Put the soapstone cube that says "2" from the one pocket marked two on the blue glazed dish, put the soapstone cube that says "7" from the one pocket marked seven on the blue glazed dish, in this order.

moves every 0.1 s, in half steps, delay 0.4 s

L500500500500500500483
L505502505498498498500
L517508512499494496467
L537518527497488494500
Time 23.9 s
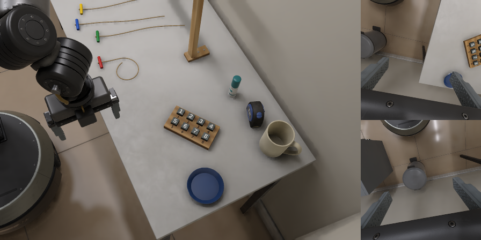C563 R368674290500600500590500544110e302596296 L459674339500600500590500544110e439598399

L558526539495482491470
L574536551491480489500e520526553
L584544559491480489481e518528555
L585548561491480489500
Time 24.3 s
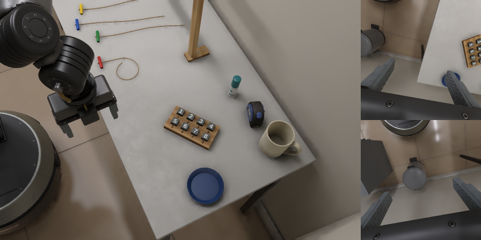C563 R368675290500600500590500544110e302596296 L461675341502600499589498546083e440598401

L585550559491480489480
L584554557492480487500
L584558557492478487500
L580562556491478489500
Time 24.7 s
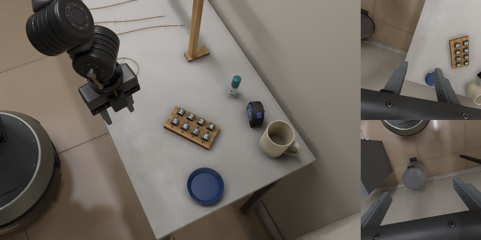C563 R368675290500600500590500544110e302596296 L475683351509600495581496558044e443603410

L578564554489480489500
L576568552489480489500
L573574549489480489500
L567580546489480491500
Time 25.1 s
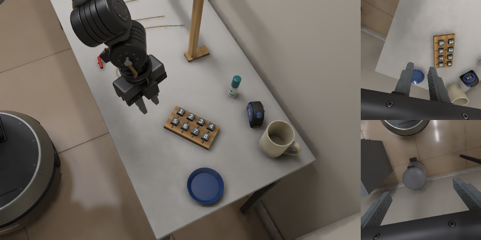C563 R368675290500600500590500544110e302597296 L492694362517598491572494569027e449614420

L561588542489480491500e515574538
L550586532487480488500
L536580520487480488500
L521564511489482491500
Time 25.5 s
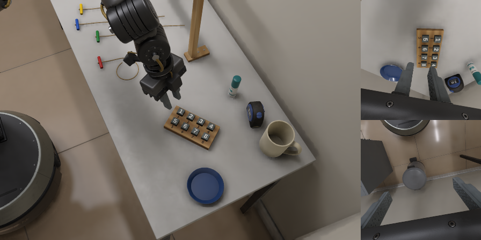C563 R368675290500600500590500544110e302597296 L506708373525596487562495578027e454627430

L509546505491486493500
L504526500493492495500
hold
hold
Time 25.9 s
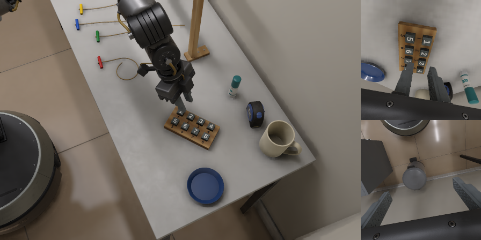C563 R368675290500600500590500544110e302596296 L515724379533593483551498586027e456641437

hold
L506512499
L512526497
L515538496500502500500
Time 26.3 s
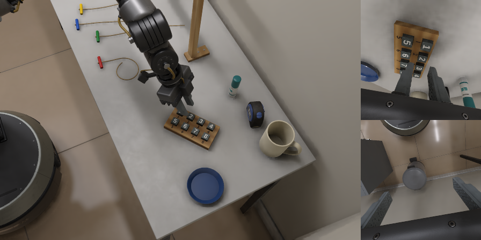C563 R368675290500600500590500544110e302596296 L516729379536591481546500589027e456645438

L515538494
L511534493
L509526495
L504514497
hold
